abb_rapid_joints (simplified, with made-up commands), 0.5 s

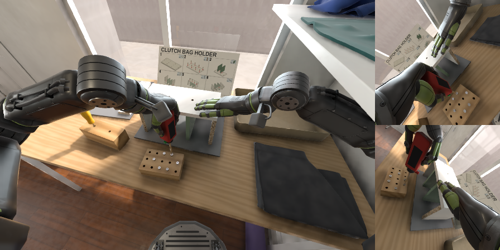R joints 73 55 -61 125 78 -66 18, 423 -110 172, 7 9 -99, 63 77 12, 29, tips 55 104 75, 27 143 97, 4 153 102, -18 145 98, -40 120 88. L joints 86 40 -64 132 72 -89 55, 378 60 213, 1 -1 -100, -83 55 -1, 36, tips 15 -21 124, 21 -72 125, 4 -72 125, -13 -67 121, -27 -68 109. Torso joints 355. Base. Head 0 47. Camera 100 -1 523, 68 0 -73, 0 -100 0
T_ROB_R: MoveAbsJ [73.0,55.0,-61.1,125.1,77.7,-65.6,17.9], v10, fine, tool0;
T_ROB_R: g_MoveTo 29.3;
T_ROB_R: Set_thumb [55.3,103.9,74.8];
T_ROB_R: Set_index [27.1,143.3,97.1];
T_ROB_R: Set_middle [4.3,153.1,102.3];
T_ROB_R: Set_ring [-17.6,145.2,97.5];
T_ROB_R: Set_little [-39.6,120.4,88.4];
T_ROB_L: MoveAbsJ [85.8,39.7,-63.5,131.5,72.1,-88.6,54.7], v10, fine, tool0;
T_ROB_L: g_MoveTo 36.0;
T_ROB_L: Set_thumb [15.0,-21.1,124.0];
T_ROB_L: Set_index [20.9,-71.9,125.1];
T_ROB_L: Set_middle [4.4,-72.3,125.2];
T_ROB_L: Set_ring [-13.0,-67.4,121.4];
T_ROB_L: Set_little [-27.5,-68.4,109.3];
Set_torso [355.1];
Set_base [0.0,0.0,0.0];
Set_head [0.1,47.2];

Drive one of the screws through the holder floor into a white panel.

T_ROB_R: MoveAbsJ [73.0,54.9,-61.2,125.0,77.8,-65.6,17.8], v10, fine, tool0;
T_ROB_R: Set_thumb [54.8,104.1,74.8];
T_ROB_R: Set_middle [4.3,152.8,102.3];
T_ROB_R: Set_ring [-17.5,144.5,97.9];
T_ROB_R: Set_little [-40.5,122.3,85.5];
T_ROB_L: MoveAbsJ [85.6,39.6,-63.8,131.4,72.1,-88.7,54.6], v10, fine, tool0;
T_ROB_L: g_MoveTo 21.3;
T_ROB_L: Set_thumb [15.3,-53.4,113.1];
T_ROB_L: Set_index [20.7,-53.4,120.1];
T_ROB_L: Set_middle [4.7,-61.5,122.1];
T_ROB_L: Set_ring [-12.3,-61.8,119.8];
T_ROB_L: Set_little [-27.4,-68.2,109.2];
Set_base [0.0,-0.1,0.0];
Set_head [-0.1,47.1];
